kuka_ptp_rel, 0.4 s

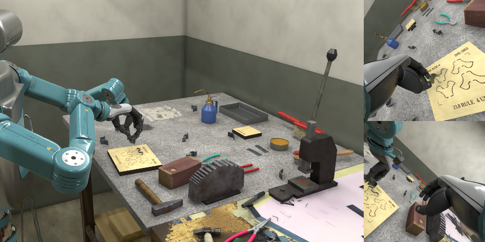R joints 73 34 -68 129 21 -77 64, 504 -34 202, 42 20 -88, 82 34 47, 24, tips 15 27 125, 24 67 125, 7 66 125. L joints 59 29 -49 104 32 -107 66, 528 181 83, -16 -4 -99, -92 -35 16, 5, tips 15 -36 124, 24 -56 125, 6 -56 125. Torso joints 305. Base. Camera 366 -1319 717, 23 91 -35, 97 -24 2

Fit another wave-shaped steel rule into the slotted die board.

R: GRIP(23.4)
L: PTP_REL {A1 -1.52, A2 -1.31, A3 -0.88, A4 -1.93, A5 3.17, A6 3.87, A7 -6.02}
L: GRIP(0.0)
